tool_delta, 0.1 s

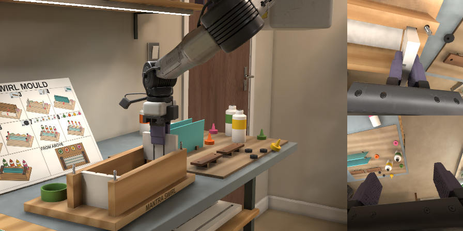R 134 -128 1981, 0 100 0, 52 0 85, 94. L -35 263 1214, 0 100 0, 45 0 89, 14. Base. Camera 388, 0 16 99, 100 0 0

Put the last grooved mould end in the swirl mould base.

L500500525500500500493 B500500500
